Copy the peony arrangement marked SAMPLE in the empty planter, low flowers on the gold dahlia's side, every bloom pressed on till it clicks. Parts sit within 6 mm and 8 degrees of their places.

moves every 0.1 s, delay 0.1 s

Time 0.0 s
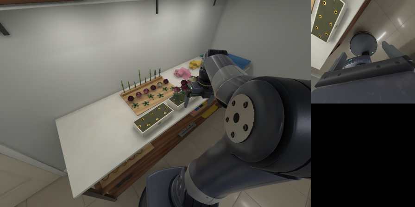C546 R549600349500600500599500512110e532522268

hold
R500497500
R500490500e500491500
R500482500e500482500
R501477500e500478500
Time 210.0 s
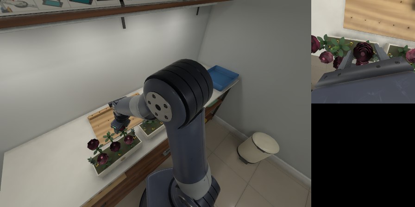C546 R444641341472595513541500591066e507528289

R507477498500500500504
R508472501500501500500
R507472507500503500500
R505477523499507500500
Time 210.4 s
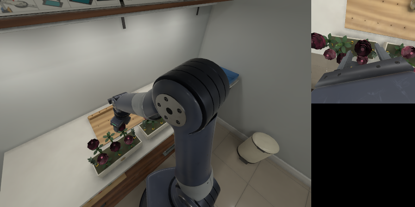C546 R446632341472595513542499591070e512526285

R503485538500511500500
R502497547500513500500
R503507548500513500500
R503516548500512500500
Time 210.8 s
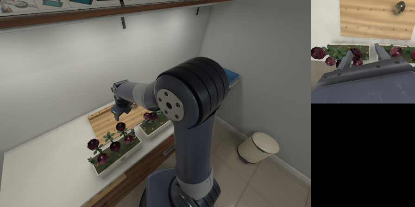C546 R447626353474595516552500585070e511527290

R503522545501512500500
R502527542501511500500
R502528541501510501500
R503529540501509501500
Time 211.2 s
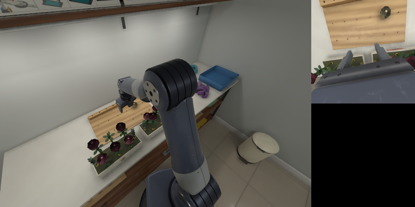C546 R448635375478595521569500573070e504535304

R503530540501509500500
R502531540500509500500
R502531540500508500500
R502531540501508500500
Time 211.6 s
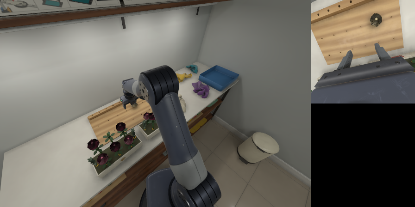C546 R449649393481595523578500563070e499547319

R502530539501508500500
R502529538501508501500
R502527536501507501500
R502522529501506500500
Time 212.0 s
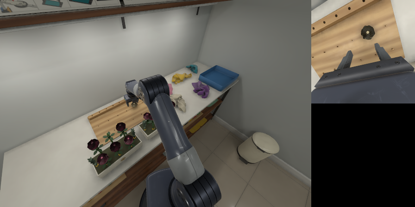C546 R450663411484595525585500553070e495563332

R502515520501504500500
R501507510501502500500
hold
hold
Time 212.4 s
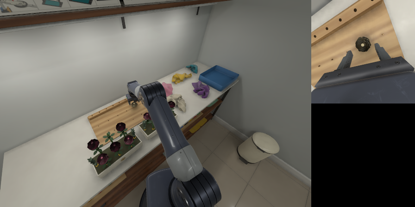C546 R450670420486595527588500547070e494574338

hold
hold
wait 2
R501498498
hold
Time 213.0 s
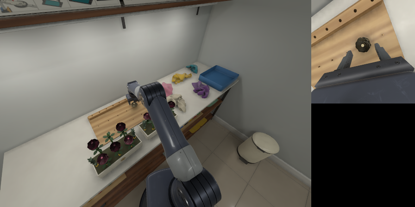C546 R450670421486595527588500547070e494574338

hold
hold
R499510503
R497520506
R497522506
